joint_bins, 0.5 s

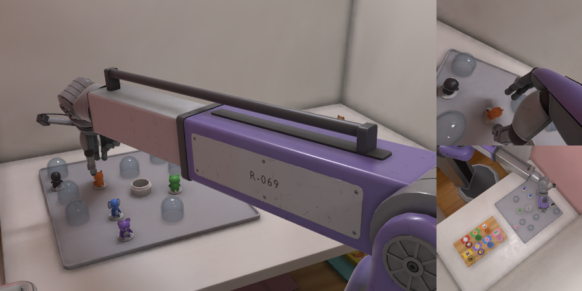R joints 16 85 238 -30 -60 54, 805 -290 75, 0 0 -100, 48 -88 0, 55, tips 15 12 122, 24 82 123, 6 82 123, -8 31 78, -18 32 70. Torso joints 641. Base. Camera 60 447 605, 44 -78 -43, -87 -49 0

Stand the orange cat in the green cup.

128 120 132 126 135 132 64 128 135 128 128 114 128 128 114 128 128 128 128 128 128 128 128 128 128 128
